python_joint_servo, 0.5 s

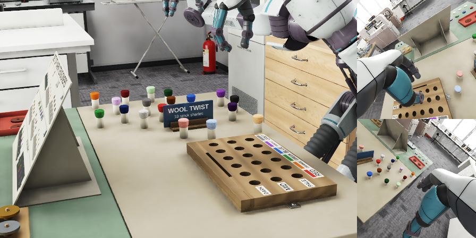R joints 110 83 -23 135 -84 104 -131, 470 -363 1157, 0 0 -100, 100 0 0, 119, tips 21 -14 152, 30 130 154, 6 130 155. L joints 111 43 -31 104 59 -112 32, 761 283 1143, -1 2 -100, -100 7 1, 39, tips 21 -28 153, 34 -87 154, 9 -88 154. Torso joints 289. Base. Camera 1621 1328 1366, -52 -80 -30, -83 55 -4
right.servo_j([1.912, 1.450, -0.402, 2.355, -1.466, 1.812, -2.284])
right.gripper.move(0.119)
right.move_thumb(0.021, -0.014, 0.152)
right.move_index(0.030, 0.130, 0.154)
right.move_middle(0.006, 0.130, 0.155)
left.servo_j([1.933, 0.749, -0.544, 1.819, 1.033, -1.957, 0.562])
left.gripper.move(0.039)
left.move_thumb(0.021, -0.028, 0.153)
left.move_index(0.034, -0.087, 0.154)
left.move_middle(0.009, -0.088, 0.154)
torso.move(0.289)
base.move(0.000, 0.000, 0.000)

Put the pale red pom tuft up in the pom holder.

left.servo_j([2.013, 0.734, -0.817, 1.701, 1.334, -1.658, 0.177])
left.move_thumb(0.022, -0.028, 0.154)
left.move_index(0.034, -0.087, 0.155)
left.move_middle(0.010, -0.088, 0.154)
